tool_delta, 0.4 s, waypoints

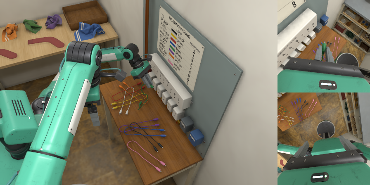R -142 577 456, 0 100 0, 16 0 -99, 110. L 54 902 870, 49 79 -37, -60 0 -80, 13. Base. Camera 2110, 0 74 67, 100 1 0

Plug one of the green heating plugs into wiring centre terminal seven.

R499500500500500500500 L472487559531500459487 B500500500
